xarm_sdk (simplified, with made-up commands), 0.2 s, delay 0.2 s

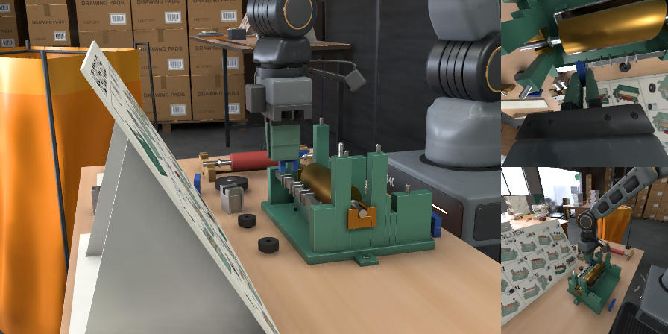R 445 146 108, 0 0 -100, 0 100 0, 9. Base. Camera 675 927 297, -22 -94 -25, -97 23 -3
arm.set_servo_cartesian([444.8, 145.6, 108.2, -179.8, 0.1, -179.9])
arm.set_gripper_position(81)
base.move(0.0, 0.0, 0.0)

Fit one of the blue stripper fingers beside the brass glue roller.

arm.set_servo_cartesian([444.9, 145.8, 104.5, -179.8, 0.1, -180.0])
arm.set_gripper_position(2)
